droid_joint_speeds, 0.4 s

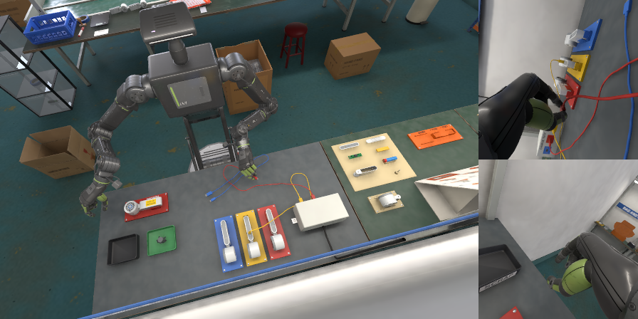R joints 3 57 1 120 5 -89 77, 454 -497 167, 33 -23 -92, 48 -80 37, 16, tips 15 25 124, 15 69 125, 6 43 74, -10 40 66, -22 40 59. L joints 1 32 -34 133 -23 -67 13, 436 187 88, 54 40 -74, -82 47 -33, 1, tips 15 -36 125, 16 -59 125, 7 -44 63, -10 -42 57, -22 -42 51. Torso joints 434. Base. Camera 865 85 1043, -49 5 -87, 24 97 -7

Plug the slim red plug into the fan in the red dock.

[0.00, 0.00, 0.00, 0.00, 0.00, 0.00, 0.00, 0.84, 0.000, 0.000, 0.000, 0.000, 0.000, 0.000, 0.000, 0.000, 0.000, 0.000, 0.000, 0.000, 0.000, 0.000, 0.000, 0.09, -0.60, 0.28, -0.24, -0.38, -0.12, 0.58, 1.00, 0.002, -0.004, -0.001, 0.000, 0.000, 0.000, 0.000, 0.000, 0.000, 0.000, -0.003, 0.000, 0.000, 0.000, 0.000, 0.000, 0.000, 0.000, 0.000]
